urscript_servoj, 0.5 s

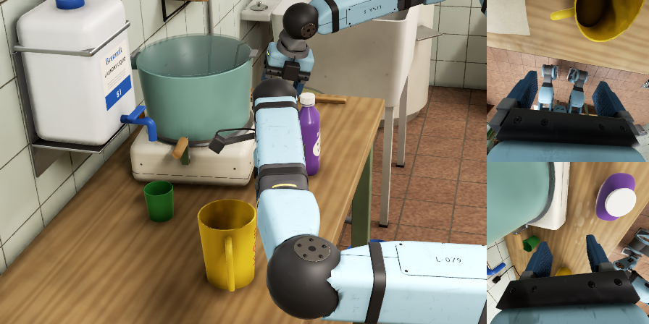R joints 122 47 -123 91 -82 69 -72, 694 -369 232, 30 -5 -95, -89 -38 -26, 59. L joints 96 21 -84 92 96 -98 72, 588 45 229, 0 0 -100, 0 -100 0, 94. Torso joints 232. Camera 258 1202 953, 28 -83 -48, -95 -29 -5
servoj([2.1323, 0.8136, -2.1535, 1.5851, -1.4347, 1.2116, -1.2616]) # right
rq_move(96) # right
servoj([1.6807, 0.3617, -1.4627, 1.6050, 1.6805, -1.7133, 1.2583]) # left
rq_move(0) # left
set_torso([0.232])

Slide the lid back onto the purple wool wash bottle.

servoj([2.1451, 0.9066, -2.1461, 1.5747, -1.3674, 1.4659, -1.4858]) # right
servoj([1.6815, 0.3609, -1.4625, 1.6032, 1.6811, -1.7145, 1.2576]) # left
set_torso([0.231])
